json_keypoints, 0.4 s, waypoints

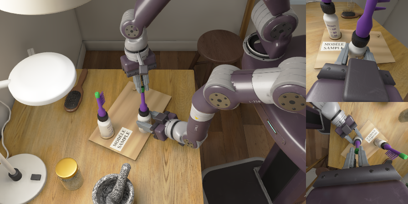R 458 -190 1005, -3 17 -99, 98 20 1, 14. L 455 -186 825, 58 -71 -40, -78 -63 0, 47. Base. Camera 557 442 1765, -12 -59 -80, -97 23 -2
{"right": {"points": [461.2, -209.8, 1123.3, 441.4, -192.9, 1005.0, 474.3, -186.2, 1005.2]}, "left": {"points": [386.0, -100.4, 872.7, 429.5, -206.9, 825.1, 481.2, -165.1, 825.2]}, "base": [0.0, 0.0, 0.000]}

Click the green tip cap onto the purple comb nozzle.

{"right": {"points": [461.0, -209.9, 1116.8, 447.7, -191.6, 998.5, 467.6, -187.6, 998.7]}, "left": {"points": [386.1, -100.5, 872.6, 431.0, -205.9, 825.0, 480.0, -166.3, 825.1]}}
